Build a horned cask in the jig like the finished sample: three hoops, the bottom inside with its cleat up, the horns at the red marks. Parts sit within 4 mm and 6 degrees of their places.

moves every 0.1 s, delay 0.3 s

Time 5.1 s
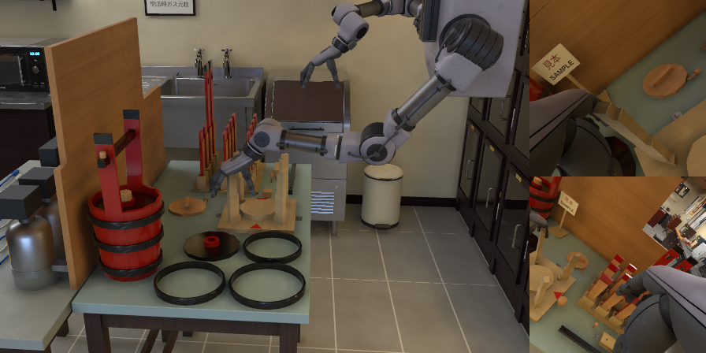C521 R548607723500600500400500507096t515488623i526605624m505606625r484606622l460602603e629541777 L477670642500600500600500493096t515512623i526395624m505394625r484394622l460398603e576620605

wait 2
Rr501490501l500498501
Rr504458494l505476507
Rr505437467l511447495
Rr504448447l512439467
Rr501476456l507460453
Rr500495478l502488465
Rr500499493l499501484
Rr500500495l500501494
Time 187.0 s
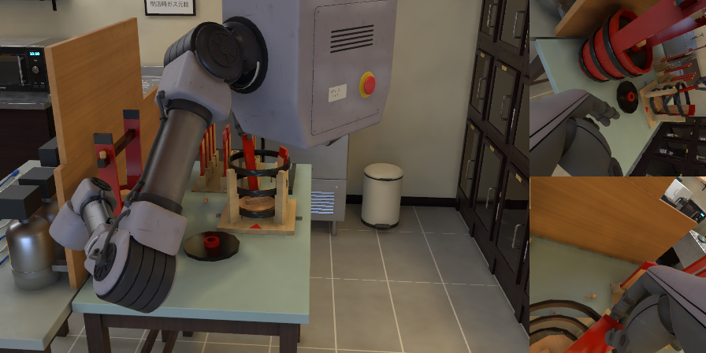C521 R485638682508599491417512554003t514535624i521554625m505554625r488543555l472540551e544607608 L445638522586508550542433439096t515512623i526395624m505394625r484394622l460398603e459604414

R500500498500493501500
R500500499500492501500
R500500499500492501500
R500499498500492501500
R500499498500493501500
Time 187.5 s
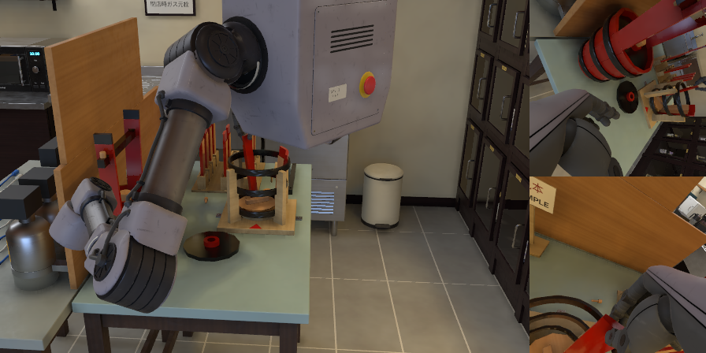C521 R485638681508599492410510542003t514535624i521554625m505554625r488543555l472540551e545607609 L445638522586508550542433439096t515512623i526395624m505394625r484394622l460398603e459604414

R501500498500493501500
R501500498500492501500
R502500499500492501500
R501499499501493501500
R501499499501493501500
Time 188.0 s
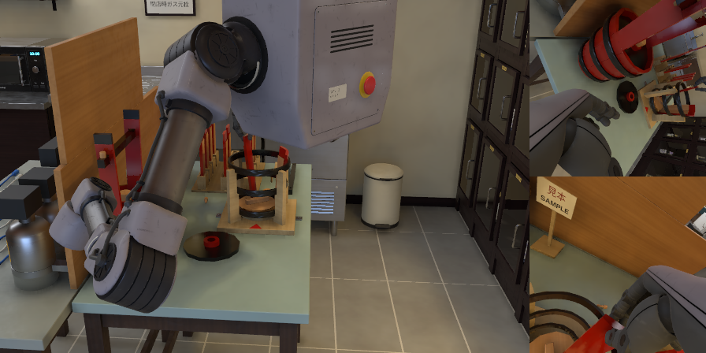C521 R485638679507600493404508528003t514535624i521554625m505554625r488543555l472540551e547605611 L445638522586508550542433439096t515512623i526395624m505394625r484394622l460398603e459604414

R501500499500492501500
R501500499500492501500
R501500499500493501500
R502500498500493501500
R502500498500493501500
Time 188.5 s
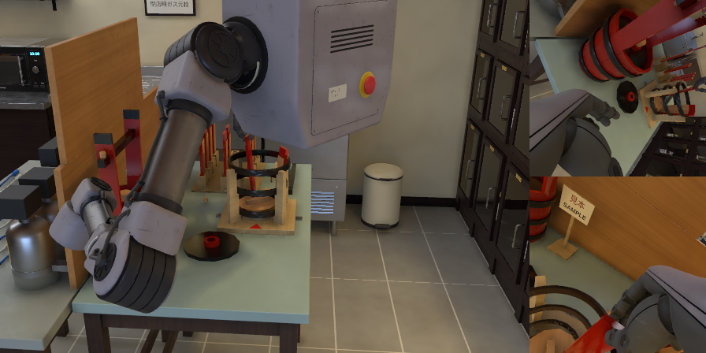C521 R486638679506600495401506514003t514535624i521554625m505554625r488543555l472540551e548604612 L445638522586508550542433439096t515512623i526395624m505394625r484394622l460398603e459604414

R502500499500492500500
R501500499500492501500t506536482i498478489
R501499499500492501500
R502500499500493501500
R501500499500493501500
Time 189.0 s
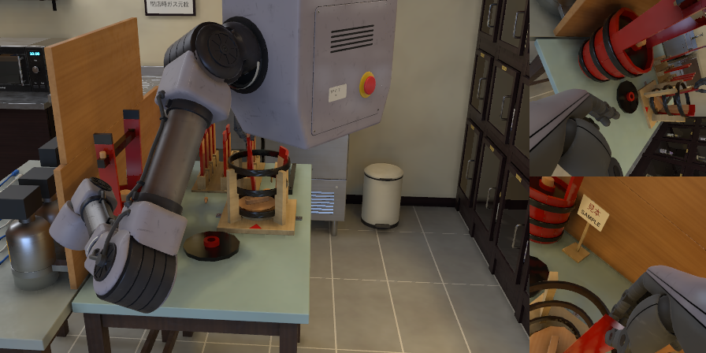C521 R487638678505600497400505499003t514535624i521554625m505554625r488543555l472540551e548603614 L445638522586508550542433439096t515512623i526395624m505394625r484394622l460398603e459604414

R501500498501492501500
R501500499501492501500
R502500499500492501500
R502499499500493501500
R501499499500493501500
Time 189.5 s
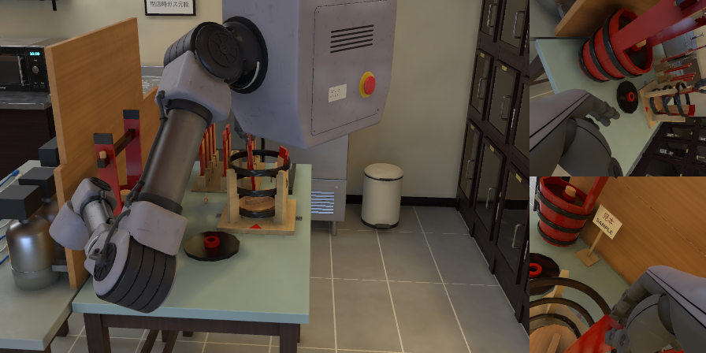C521 R487638678503600498401503485003t515535624i521553625m505554625r488543555l472540551e548601615 L445638522586508550542433439096t515512623i526395624m505394625r484394622l460398603e459604414

R501500498500492500500
R501500498500492500500
R501500499500493501500
R502500499500493501500
R502499499501492501500
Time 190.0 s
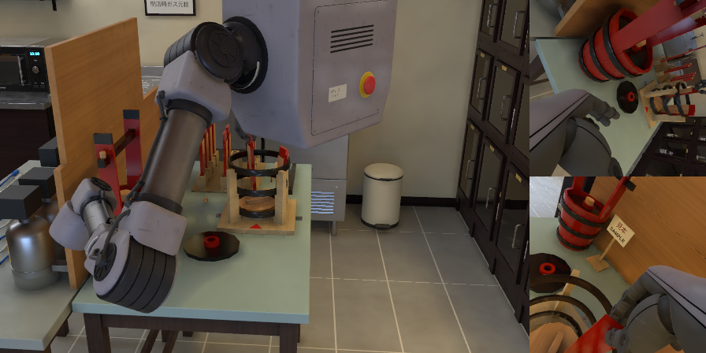C521 R488638677502600499405502470003t515535624i521553625m505554625r488543555l472540551e546599617 L445638522586508550542433439096t515512623i526395624m505394625r484394622l460398603e459604414

R501500499501492501500
R501500499500493501500
R501500499500494501500
R501500499500496500500
R500500499500498500500
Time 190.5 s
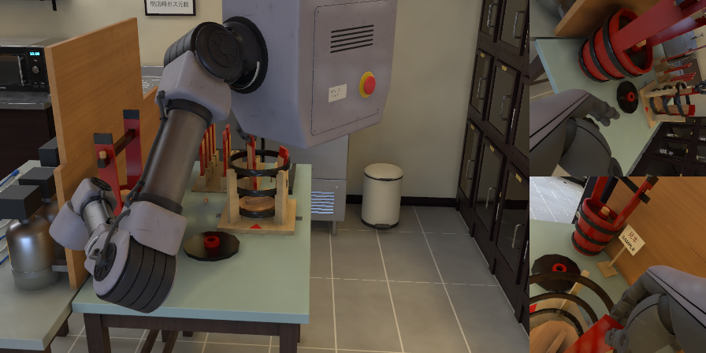C521 R489638676500600500410500457003t515535624i521553625m505554625r488543555l472540551e545597618 L445638522586508550542433439096t515512623i526395624m505394625r484394622l460398603e459604414

R500500500500499500500
hold
hold
R498500497
R497501495
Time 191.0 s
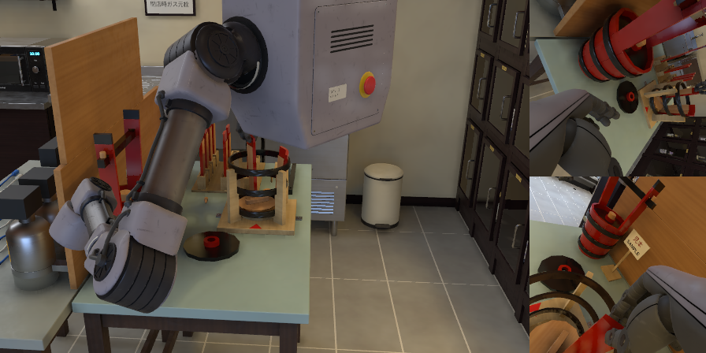C521 R489638676500600500412500452003t515535624i521553625m505554625r488543555l472540551e544597619 L445638522586508550542433439096t515512623i526395624m505394625r484394622l460398603e459604414

R496502495
R497502495
R499501495
R501500496
R502500496
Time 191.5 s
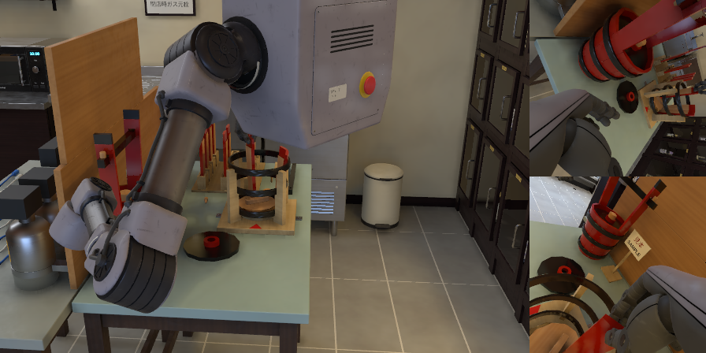C521 R488639674500600500412500452003t515535624i521553625m505554625r488543555l472540551e544598618 L445638522586508550542433439096t515512623i526395624m505394625r484394622l460398603e459604414

R502500496499499501500
R502500496
R503500496500500500500
R503500496
R502500496
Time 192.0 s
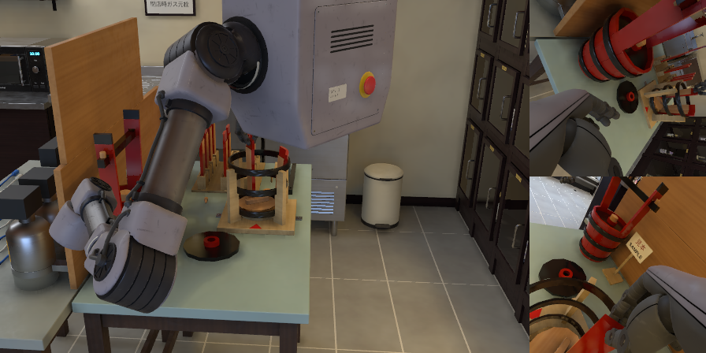C521 R489639672499600499413499451003t515535624i521553625m505553625r488543555l472540551e546599617 L445638522586508550542433439096t515512623i526395624m505394625r484394622l460398603e459604414

hold
hold
hold
R501500500
R502500499
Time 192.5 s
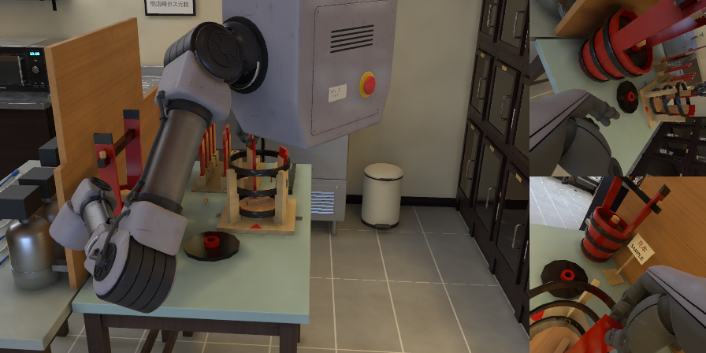C521 R490639670499600499412499452003t515535624i521553625m505553625r488543555l472540551e549601616 L445638522586508550542433439096t515512623i526395624m505394625r484394622l460398603e459604414

R502500498
R502499499
R500493501
R499487502
R501486501500503500500
R503488498500506500500
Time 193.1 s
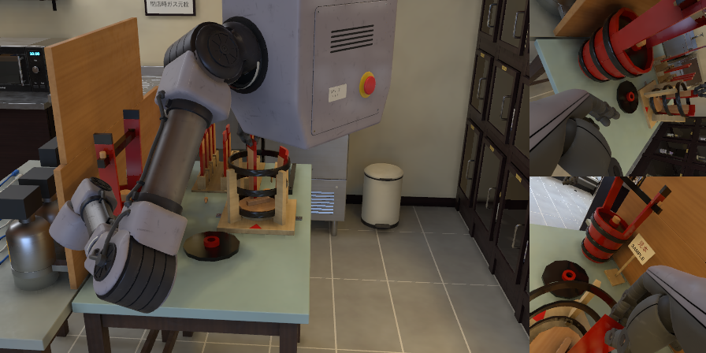C521 R490639669499600499412499452003t515535624i521553625m505553625r488543555l472540551e550601615 L445638522586508550542433439096t515512623i526395624m505394625r484394622l460398603e459604414

R505493495499508501500
R505497495499509502500
R506499495499510501500
R507499496500510501500
R506499496500510502500
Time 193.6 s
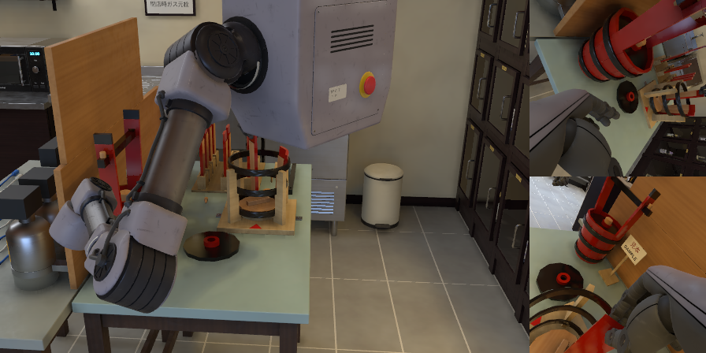C521 R491633669499600499409498459003t515535624i521553625m505553625r488543555l472540551e555601616 L445638522586508550542433439096t515512623i526395624m505394625r484394622l460398603e459604414

R506500495500509502500
R506500495500510501500
R506499495499510501500
R507499496499510502500
R507499496500510502500
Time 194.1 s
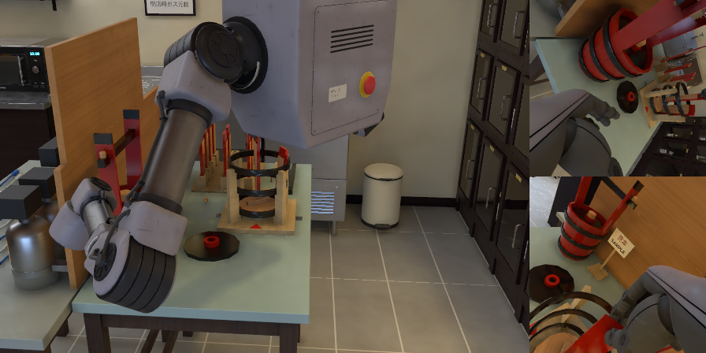C521 R495632666496600499403496476003t515535624i521553625m505553625r488543555l472540551e567602613 L445638522586509550542433439096t515512623i526395624m505394625r484394622l460398603e459604414

R506499495500510501500
R506499495500510501500
R506500495500510502500
R507500496500510502500
R506499496500510501500
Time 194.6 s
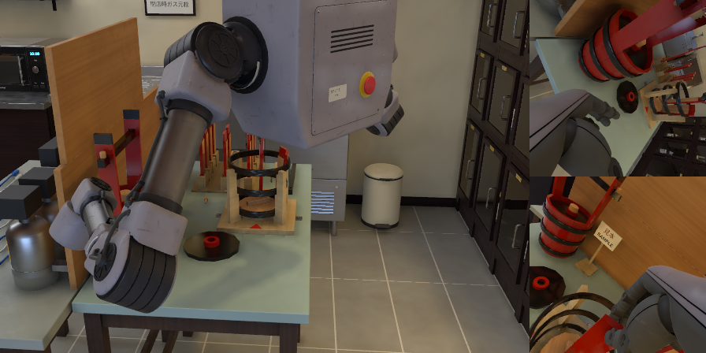C521 R498632664494600500400494495003t515535624i521553625m505553625r488543555l472540551e579601610 L445638522586508550542433439096t515512623i526395624m505394625r484394622l460398603e459604414

R506499495500509501500
R506499495500509502500i498477488
R506499495499510502500
R506499496499510501500
R506500496500510501500
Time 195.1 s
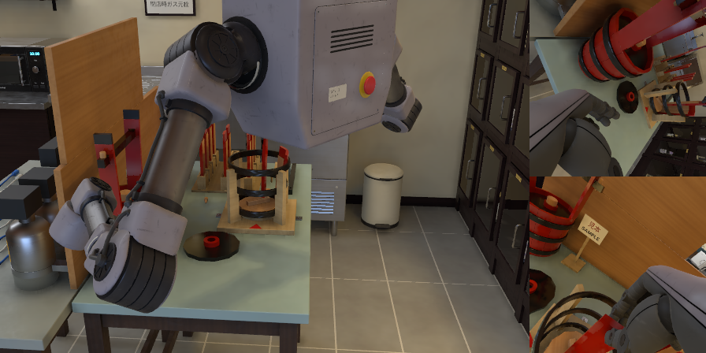C521 R501631661491600501401491514003t515535624i521553625m505553625r488543555l472540551e591598607 L445638522586509550542433439096t515512623i526395624m505394625r484394622l460398603e459604414

R506499495500510501500
R506499495500510501500
R506499496500510502500
R507500495500509502500
R510502493500509501500
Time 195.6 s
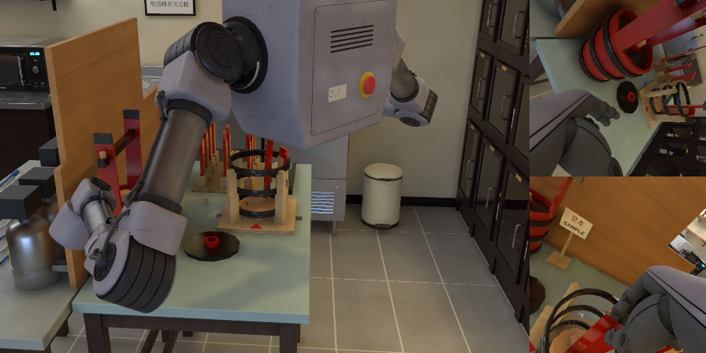C521 R505631659489599502406489533003t515535624i521553625m505553625r488543555l472540551e600593605 L445638522586508550542433439096t515512623i526395624m505394625r484394622l460398603e459604414

R513503492501509502500
R515505491502507502500
R515505490502505502500
R508503492
R503502496500501501500
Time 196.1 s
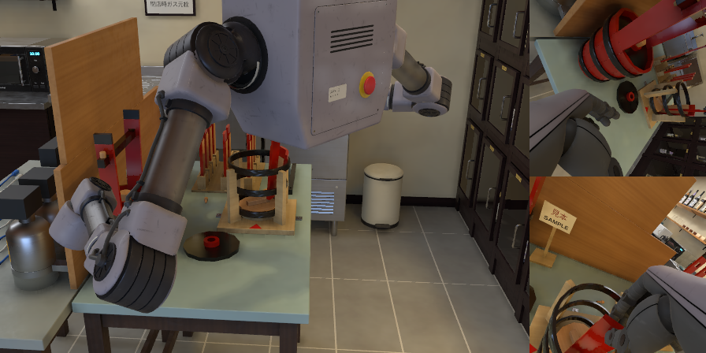C521 R510631656487599505414486549003t515535624i521553625m505553625r488543555l472540551e609585603 L445638522586509550542433439096t515512623i526395624m505394625r484394622l460398603e459604414

R501501499
R502501499
R501500500
hold
hold
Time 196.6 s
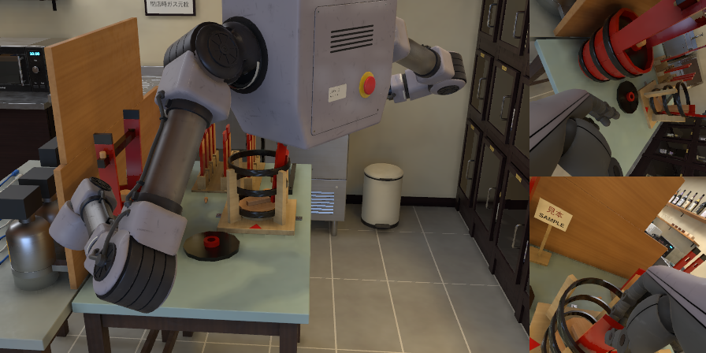C521 R514633653485599507417483553003t515535624i521553625m505553625r488543555l472540551e615572605 L445638522586509550542433439096t515512623i526395624m505394625r484394622l460398603e459604414

hold
R493497508500498499500
R484494513499495497500
R479494511498492497500
R483495510499490497500
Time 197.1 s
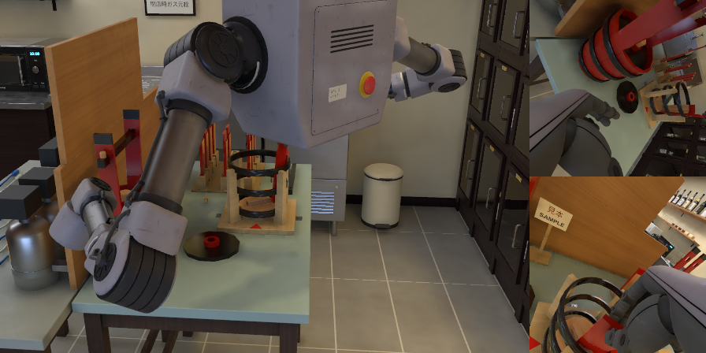C521 R514633653485599507417483553003t515535624i521553625m505553625r488543555l472540551e616571606 L445638522586508550542433439096t515512623i526395624m505394625r484394622l460398603e459604414

R490498509500489498500
R492499507500489499500
R493500507500490499500
R494501507500490499500
R494501507500490499500
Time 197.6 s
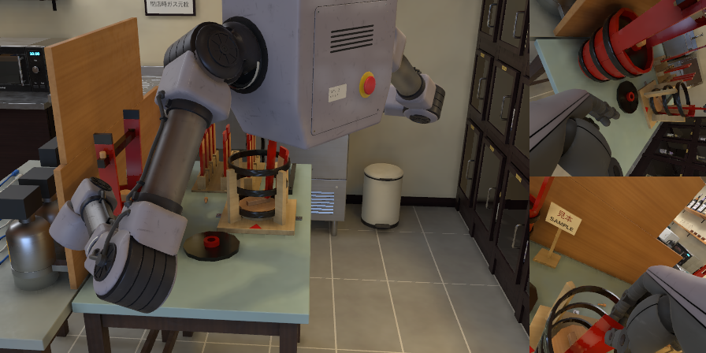C521 R506631658489599504409488540003t515535624i521553625m505553625r488543555l472540551e603592604 L445638522586508550542433439096t515512623i526395624m505394625r484394622l460398603e459604414

R493500507500489499500
R493500507500489499500
R493500507500490499500
R494500507500490499500
R494500506500490500500
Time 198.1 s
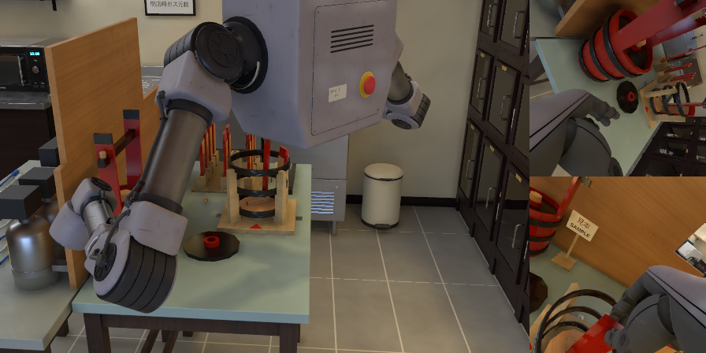C521 R502631662490599501403490521003t515535624i521553625m505553625r488543555l472540551e593596607 L445638522586508550542433439096t515512623i526395624m505394625r484394622l460398603e459604414

R493501507500490500500
R493501507500489499500
R493500507500489499500
R494500507500490499500
R493501507500490499500
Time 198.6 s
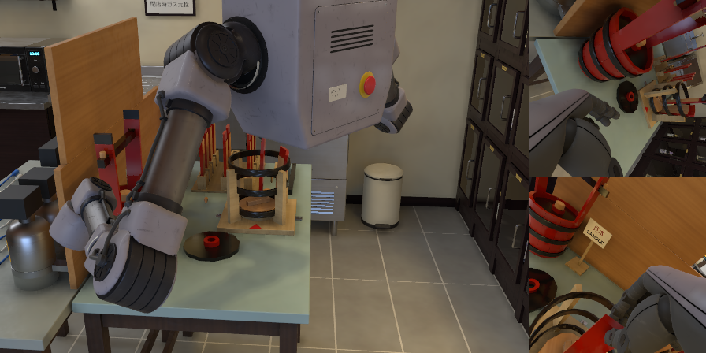C521 R499632666491600499400491502003t515535624i521553625m505553625r488543555l472540551e582600610 L445638522586508550542433439096t515512623i526395624m505394625r484394622l460398603e459604414

R493500507500490499500
R493500506500489499500
R493500507500489499500
R493501507500490499500
R493500506500490499500
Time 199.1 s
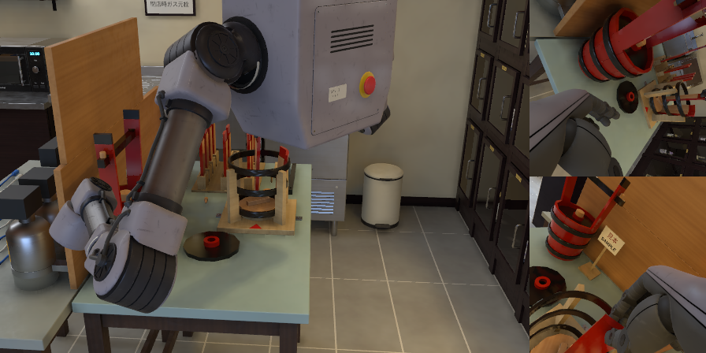C521 R495632669492600498402492482003t515535624i521553625m505553625r488543555l472540551e569601614 L445638522586508550542433439096t515512623i526395624m505394625r484394622l460398603e459604414

R494500506501490498500
R494501507501490499500
R495505504500492499500
R498509502500495499500
R500513499
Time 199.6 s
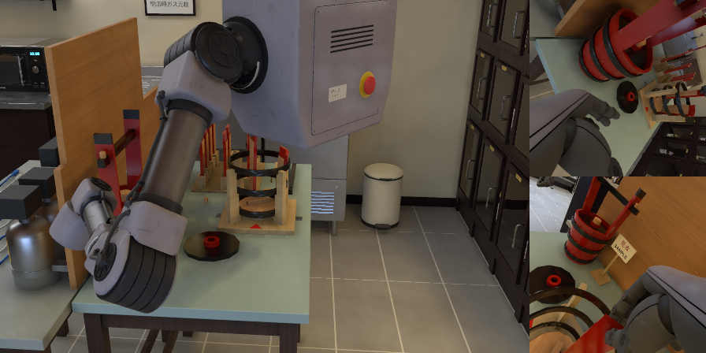C521 R491632673495600497408494462003t515535624i521553625m505553625r488543555l472540551e554599618 L445638522586508550542433439096t515512623i526395624m505394625r484394622l460398603e459604414

R500512499
R500508499
R500503499
R501502500
hold
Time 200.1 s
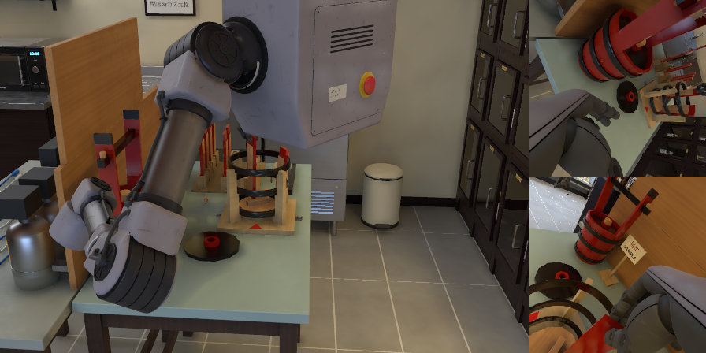C521 R490637673496600496411495454003t515535624i521553625m505553625r488543555l472540551e548598618 L445638522586508550542433439096t515512623i526395624m505394625r484394622l460398603e459604414

R500501500
hold
hold
hold
R501499498
R503499497
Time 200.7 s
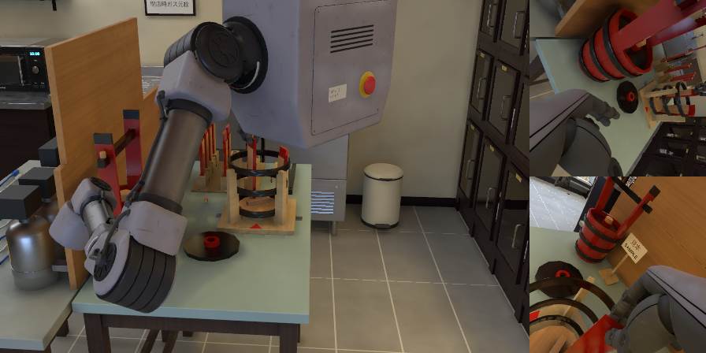C521 R490639673496600496411495454003t515535624i521553625m505553625r488543555l472540551e548598618 L445638522586508550542433439096t515512623i526395624m505394625r484394622l460398603e459604414

R504499497
R503500498
R502500498
R503500497
R503500497
R503500497t506535482i498476487m500483490
